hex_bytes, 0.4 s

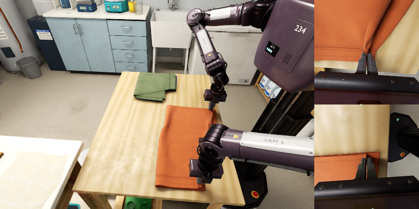R 320 677 707, -1 100 0, 100 1 -7, 2. L 178 672 286, 0 100 0, 100 0 -7, 3. Base. Camera 1505, 1 68 74, 100 -1 0

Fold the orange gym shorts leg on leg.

8008558067EE8037FFB47808860802800800800B50800800800
